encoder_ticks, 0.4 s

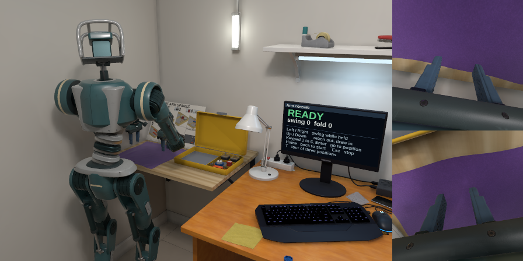R joints 30 9 -33 86 26 -103 -39, 476 -101 67, 3 7 -100, -95 30 -1, 38. L joints 39 -6 -7 61 -4 -100 81, 554 154 62, 1 6 -100, -95 30 1, 50. Torso joints 469. Base. Camera -1352 -874 813, 91 28 -31, 29 -96 -2
2393,2152,1674,3022,2347,876,1603,38,2488,1974,1968,2743,2003,906,2974,50,469,0,0,2048

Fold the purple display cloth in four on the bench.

2364,2151,1661,2968,2329,953,1597,50,2488,1978,1970,2658,2005,991,2967,50,469,0,0,2048
